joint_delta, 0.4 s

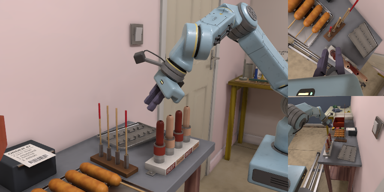R joints -32 40 56 84 132 -76 71, 394 535 205, 53 22 -82, 73 -61 31, 20. Torso joints 430. Base. Camera 36 1100 386, 54 -81 -24, -83 -56 1

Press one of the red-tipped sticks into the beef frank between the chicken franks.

R480524464416566519646500 T499 B500500500
